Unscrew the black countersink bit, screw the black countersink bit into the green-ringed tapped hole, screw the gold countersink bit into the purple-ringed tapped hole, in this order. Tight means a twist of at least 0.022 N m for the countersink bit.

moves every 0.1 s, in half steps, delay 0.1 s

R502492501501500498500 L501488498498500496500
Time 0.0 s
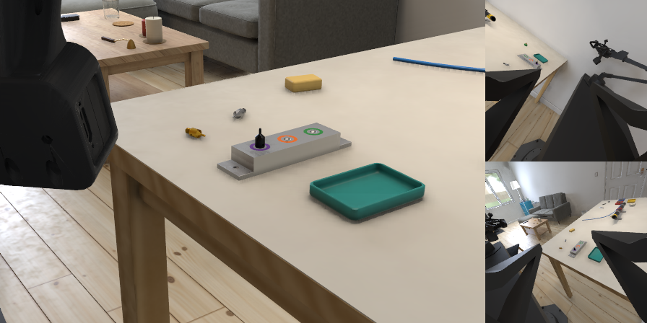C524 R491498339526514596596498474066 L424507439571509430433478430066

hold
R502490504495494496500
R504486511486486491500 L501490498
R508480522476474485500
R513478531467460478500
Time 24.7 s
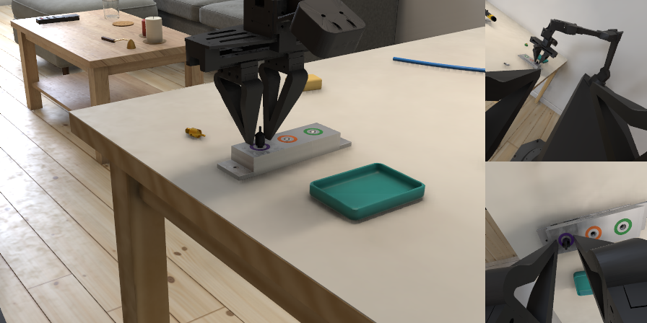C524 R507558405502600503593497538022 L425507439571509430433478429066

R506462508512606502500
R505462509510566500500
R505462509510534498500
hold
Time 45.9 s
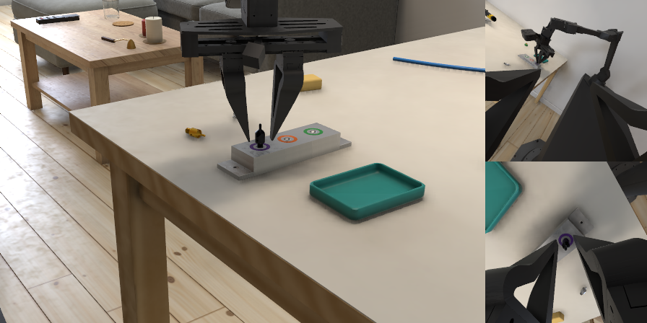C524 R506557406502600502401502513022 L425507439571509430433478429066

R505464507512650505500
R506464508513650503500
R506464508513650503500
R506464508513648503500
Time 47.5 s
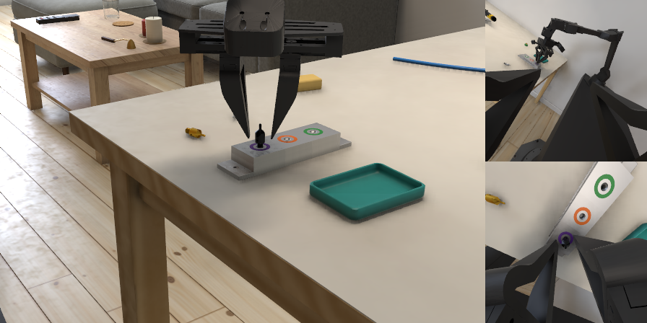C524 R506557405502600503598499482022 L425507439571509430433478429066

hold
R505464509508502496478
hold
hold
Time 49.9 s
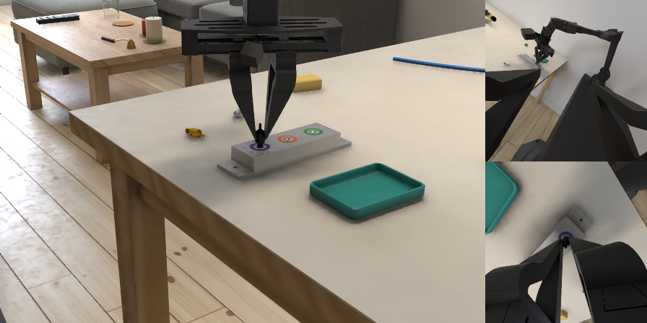C524 R506557406502600503404503473009 L425507439571509430433478429066

R505474509500352490500
R505472509502352491500
R505472509502352491500
R505472509502352491500
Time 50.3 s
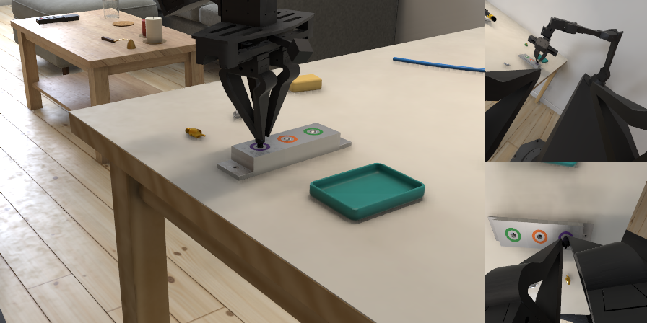C524 R506557406502600503459503409009 L425507439571509430433478429066

R506472508502352491500
R508472509502352491500
R508472509502352491500
R508472509504364493500
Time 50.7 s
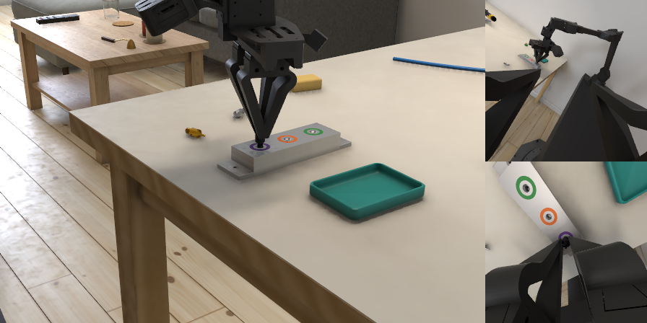C524 R506557406502600502544501410009 L425507439571509430433478429066

R508472509504382493500
R507472511505416494500
R507472511507452495500
hold
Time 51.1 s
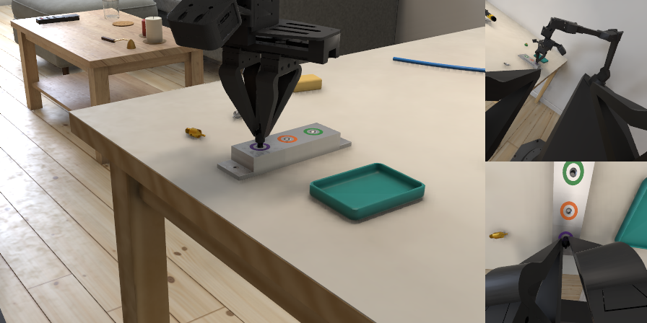C524 R506557406502600502585499448009 L425507439571509430433478429066

hold
R507472511508500496513
hold
hold
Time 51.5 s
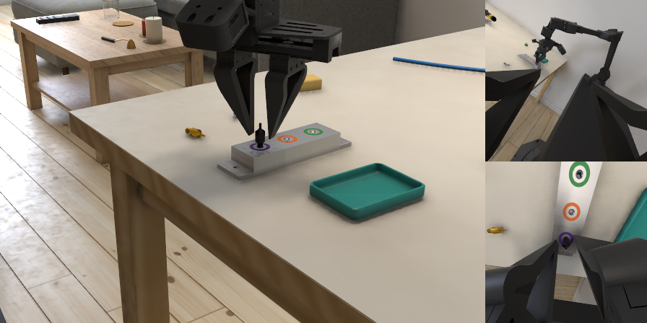C524 R506557406502600503586499450022 L425507439571509430433478429066

hold
R506472508507508498500
R505470507508550499500
R505470507509598502500
R505466507510634503500
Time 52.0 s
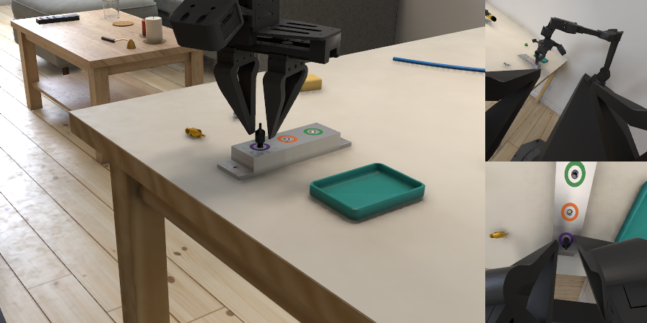C524 R506557406502600503572500431022 L425507439571509430433478429066

R505464507510646503500
R506462508512648505500
R506462508512648505500
R506462508513648503500
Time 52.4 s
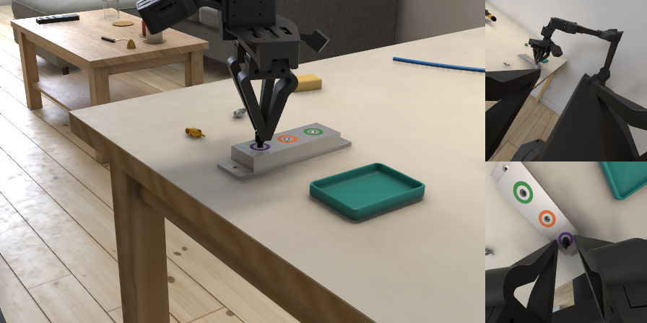C524 R506557406502600503495503400022 L425507439571509430433478429066

R505464509513650503500
R505464509512650505500
R505464507512648505500
R505464507512648505500
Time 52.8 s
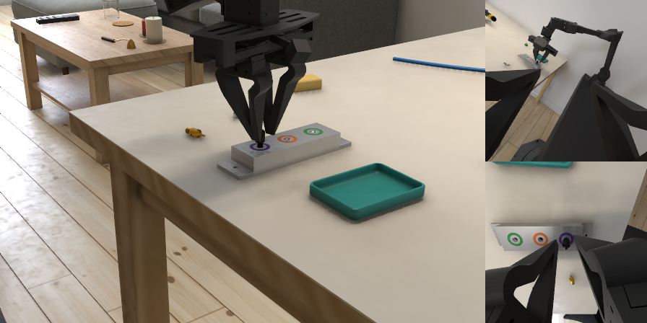C524 R506557406502600503420503441022 L425507439571509430433478429066

R505464507512648505500
R505464507512648505500
R505464507512648505500
R505464507512648505500
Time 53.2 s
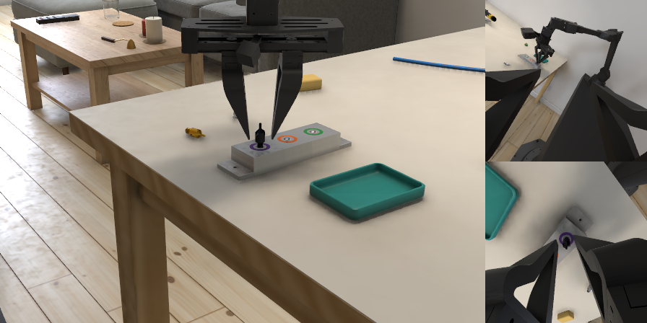C524 R507557406502600503403501523022 L425507439571509430433478429066

R505464507512650505500
R505464507512650505500
R505464507512650505500
R505464507512648505500
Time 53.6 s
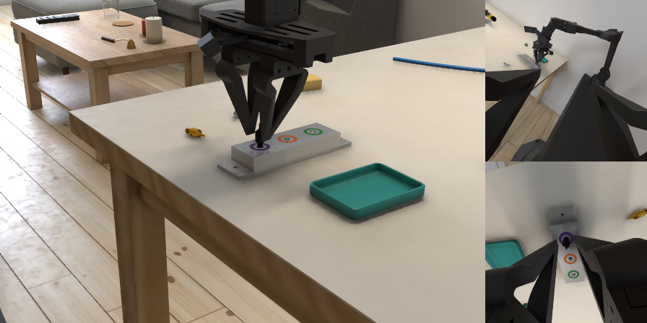C524 R507557406502600503456498590022 L425507439571509430433478429066

R503464505512648505500
R503464505512648505500
R503464505512648505500
R505464507513648503500
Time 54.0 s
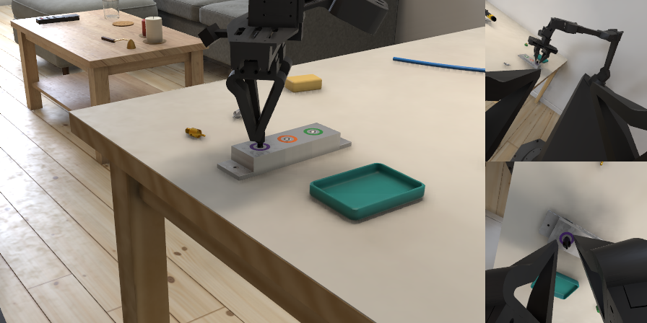C524 R506557405502600503541497591022 L425507439571509430433478429066

R505464507513648503500
R505464507513648503500
R505462507512646505500
R506462508510628503500
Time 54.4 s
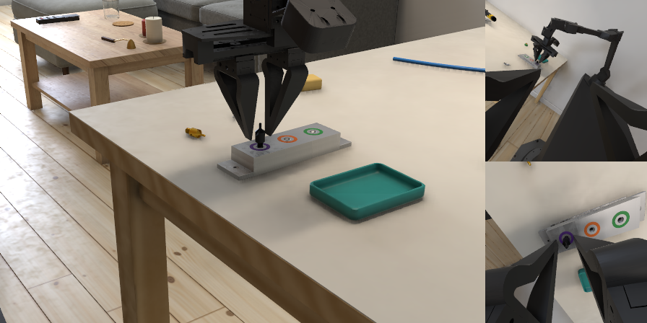C524 R506557405502600503596497527022 L425507439571509430433478429066

R506464508512604502500
R506464508510566500500
R505464509510534498500
hold
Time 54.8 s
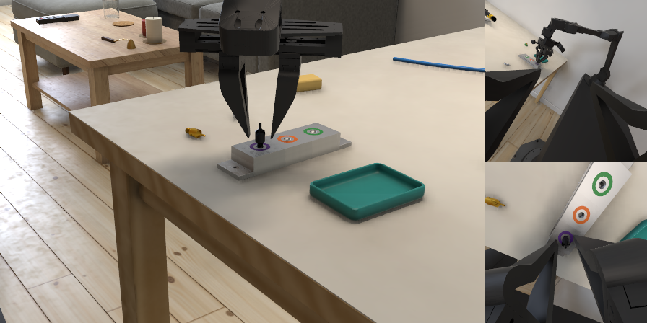C524 R506557405502600503598499481022 L425507439571509430433478429066

hold
R506464508508500496478
hold
R506464508
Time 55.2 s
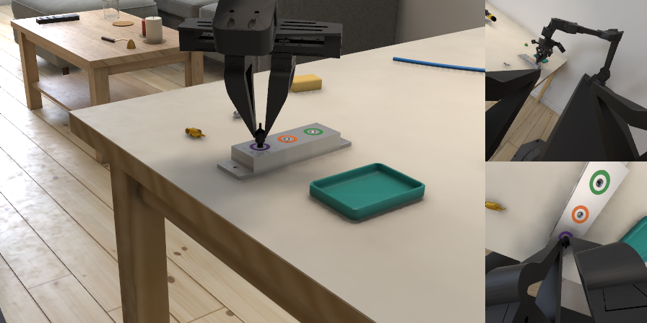C524 R506557405502600503598499480008 L425507439571509430433478429066

hold
R506464508508494496500
R506468508507456495500
R508470509504410493500
R508470509502376491500
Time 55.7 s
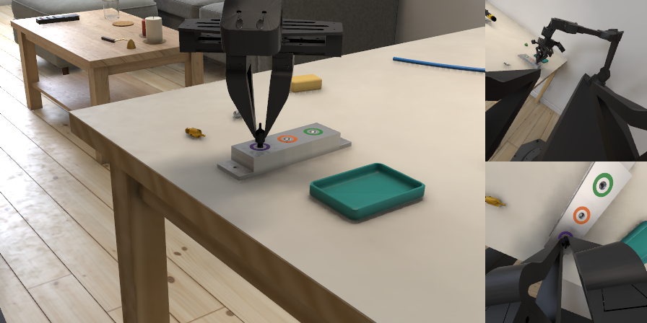C524 R506557405502600503600498501008 L425507439571509430433478429066

R510470510502366491500
R508470512502364491500
R508470512502364491500
R508470512502362491500
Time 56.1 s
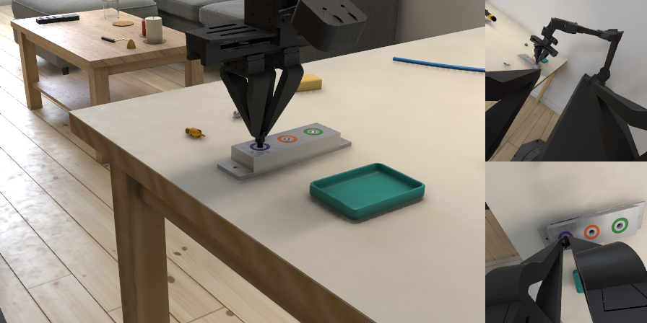C524 R507557405502600503569496572008 L425507439571509430433478429066

R508472512502362491500
R507472514502362491500
R507472514501364493500
R507472514501364493500
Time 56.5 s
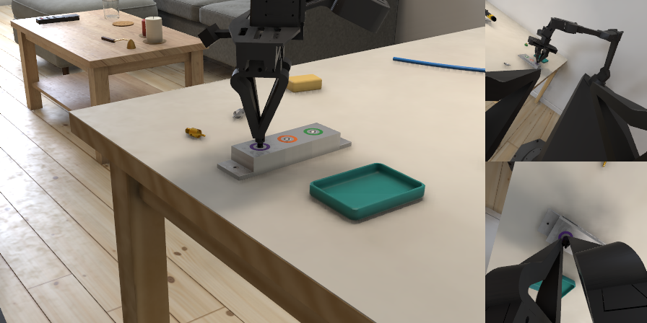C524 R507557406502600503494497600008 L425507439571509430433478429066

R505472512502364491500
R504472514502362491500
R504472514502362491500
R504472514502362491500
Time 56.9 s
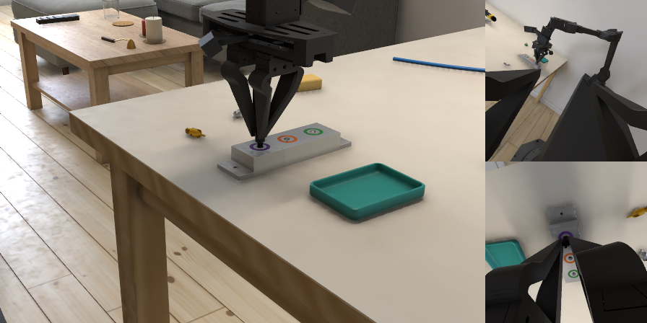C524 R507557406502600503424500565008 L425507439571509430433478429066

R505470512502362491500
R504472511502362491500
R504472511502362491500
R504472511502362491500
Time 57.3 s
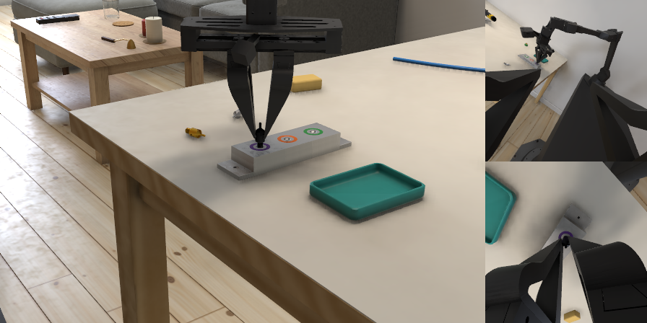C524 R506557406502600503401502489008 L425507439571509430433478429066

R505472509504362493500
R505472509504362493500
R505472509504364493500
R506472508504364493500
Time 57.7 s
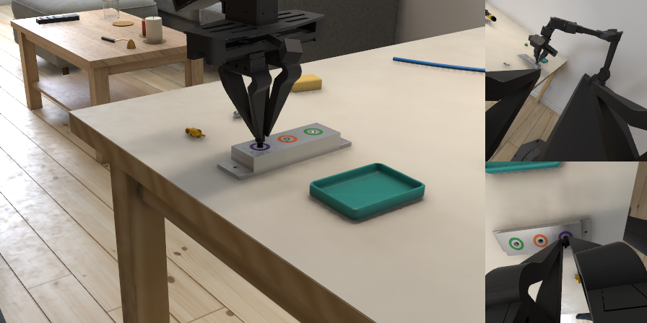C524 R506557406502600502440503420008 L425507439571509430433478429066

R506472508504364493500
R506472508505362491500
R506472508505362491500
R506472508505362491500
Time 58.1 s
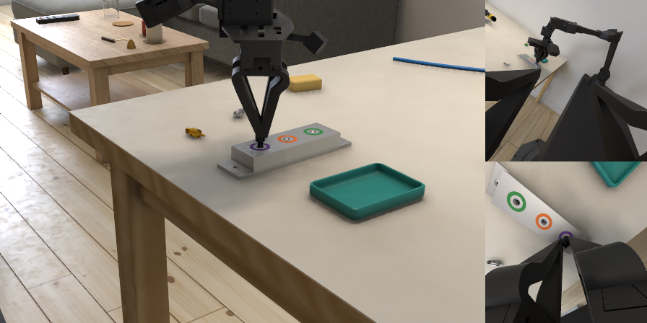C524 R506557406502600502517502401008 L425507439571509430433478429066

R506472508505366491500
R506470508505380491500
R505470509505400494500
R505470509507436495500
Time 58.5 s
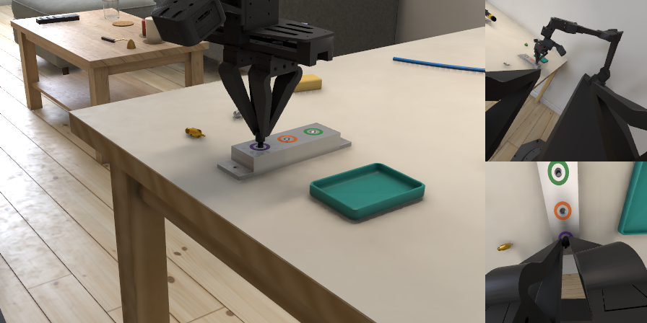C524 R506557406502600502578500438009 L425507439571509430433478429066

R505470509507468495500
R505470509508490496500
hold
hold
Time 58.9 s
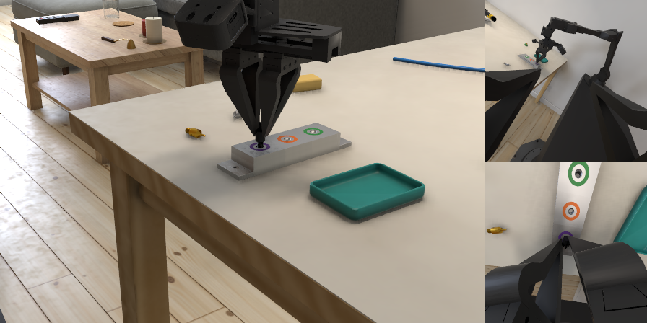C524 R506557406502600502586499449009 L425507439571509430433478429066

R505454512
R506438515511500496500
R506432515
R506432515
hold
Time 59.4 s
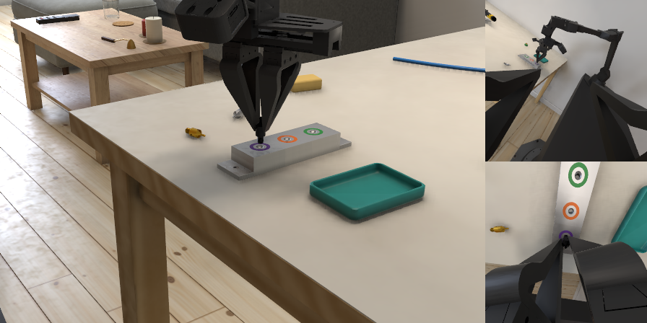C524 R506554406502600502586499449009 L425507439571509430433478429066

hold
hold
hold
R521464522507504498500
R537474533504508498500
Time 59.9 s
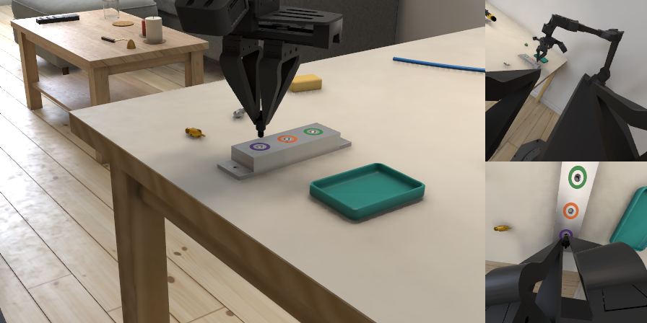C524 R507553406502600503586499449009 L425507439571509430433478429066

R560484547504512498500
R573496550503514500500
R573492547506512499500
R563492540506510499500
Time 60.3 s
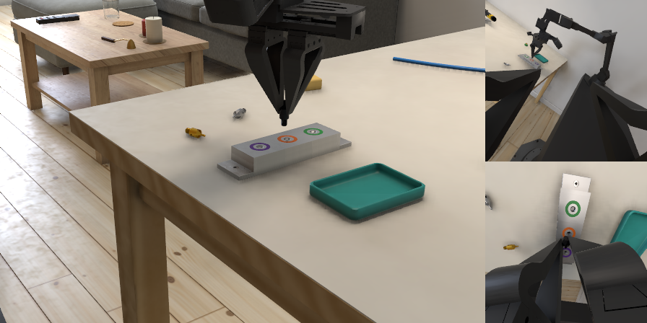C524 R516553413502600503583500444009 L425507439571509430433478429066

R544492529
R525492520503504500500
hold
hold
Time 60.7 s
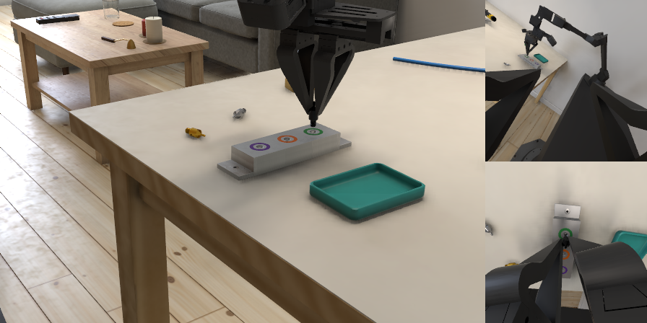C524 R521555416502600503581500442009 L425507439571509430433478429066

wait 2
R502490507504500498500
R502496507503498497500
R503500505
R502500504
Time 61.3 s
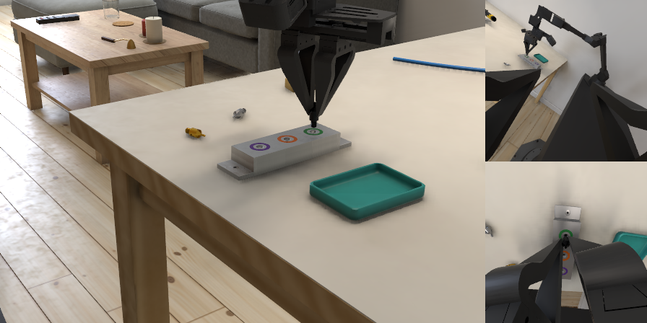C524 R521556416502600503581500442009 L425507439571509430433478429066

R502500504
R500500503
hold
R502496504
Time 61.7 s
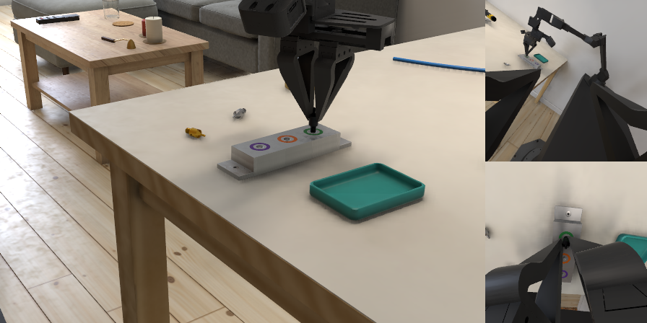C524 R521557416503600503582499442009 L424507439571509430433478429066

hold
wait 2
R502480507506548499500
R505468509510596500500
R504466511513636503500
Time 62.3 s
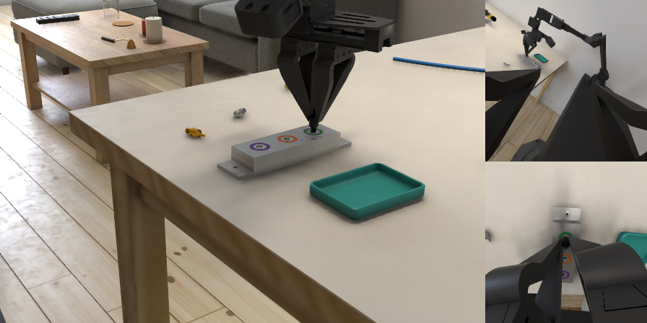C524 R521557416503600503567500426009 L425507439571509430433478429066

R507466511513646503500
R507466511513648503500
R507466511513648503500
R508466512512648505500
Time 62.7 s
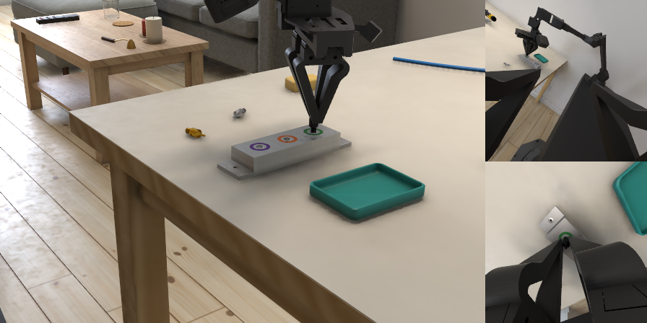C524 R521557416503600503487503401009 L425507439571509430433478429066

R508468512512648505500
R508468512512648505500
R508466512513648503500
R508466512512648502500
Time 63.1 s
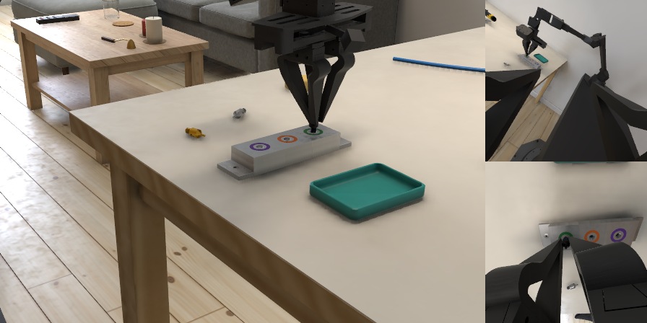C524 R521557416502600503416503446009 L425507439571509430433478429066

R508466512512648502500
R508466512513648503500
R508466512513648503500
R507466511513648503500
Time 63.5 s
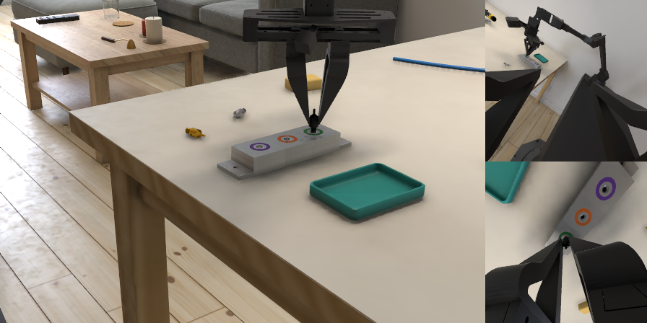C524 R521557416502600503405502530009 L425507439571509430433478429066

R508466509513648503500
R508466509513648503500
R508466509513648503500
R508466509513648503500
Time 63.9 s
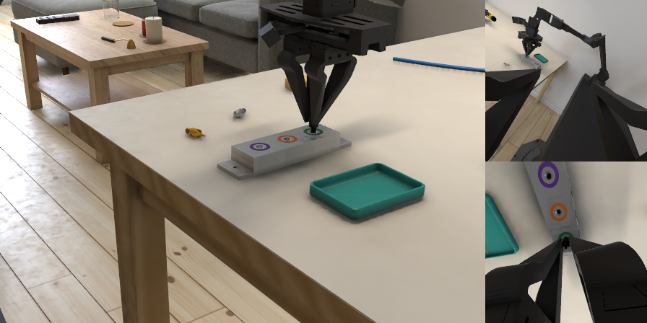C524 R521557416503600503462499592009 L425507439571509430433478429066

R508466509513648503500
R508466509513648503500
R505466509513648503500
R505466509513650503500
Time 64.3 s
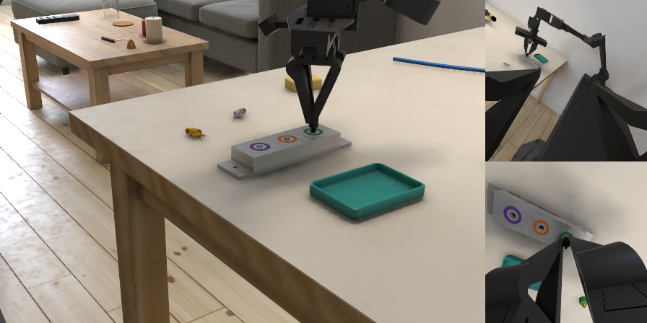C524 R521557416502600502546497589009 L425507439571509430433478429066

R505466509513650503500
R505466509513648503500
R505466509513644503500
R505466509513628500500
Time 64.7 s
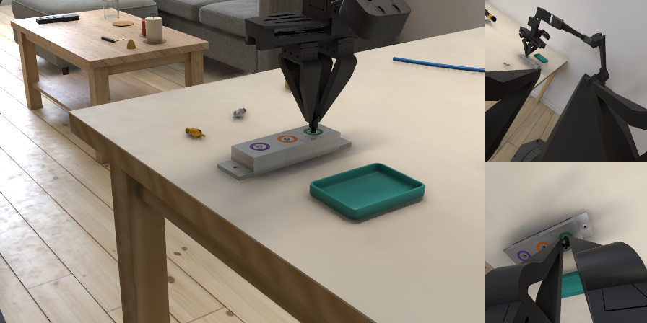C524 R521557416502600502598497521009 L425507439571509430433478429066

R507466511513606500500
R507466511511566499500
R507466511510532498500
hold
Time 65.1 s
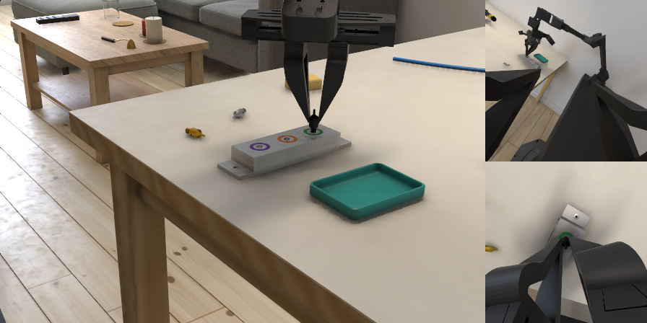C524 R521557416502600502597499474009 L425507439571509430433478429066

hold
R507466511508502496513
hold
hold
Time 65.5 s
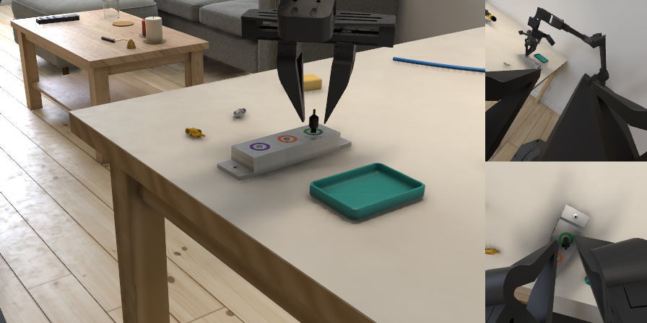C524 R521557416502600503596499473022 L425507439571509430433478429066

hold
R507464511507474495500
R505458509506426492500
R506454508505382491500
R506452508505358488500
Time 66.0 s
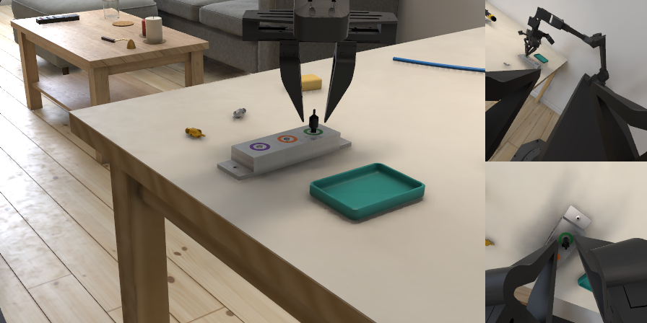C524 R521557416502600503600498507022 L425507439571509430433478429066

R506452508505352488500
R506452508505352488500
R506452508503352490500
R506452508503352490500
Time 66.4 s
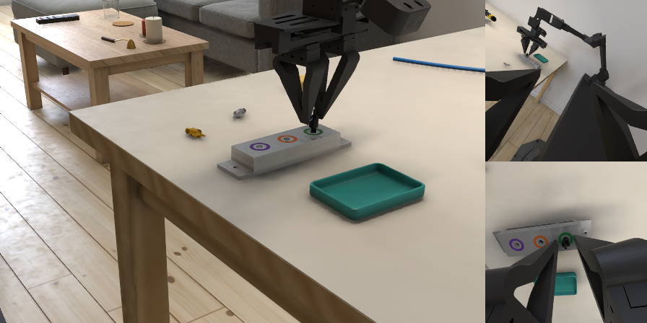C524 R521557416503600503559496581022 L425507439571509430433478429066

R506454508503352490500
R507454511505354488500
R507454511505354488500
R505454509505354488500
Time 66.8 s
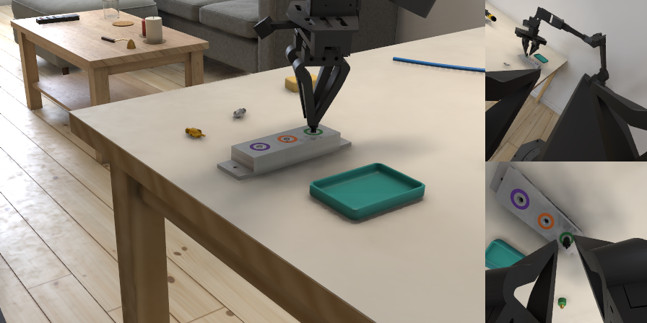C524 R521557416502600503476498597022 L425507439571509430433478429066

R505454509503352490500
R506454508503352490500
R506454508503352490500
R505456509505354488500
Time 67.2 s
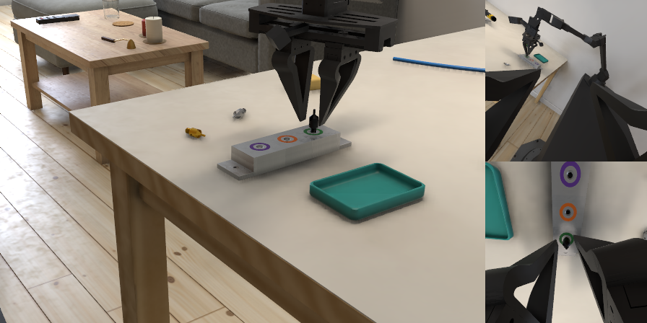C524 R521557416502600503410501543022 L425507439571509430433478429066

R505456509505354488500
R505456509505352488500
R505454509505352488500
R505452509505352488500
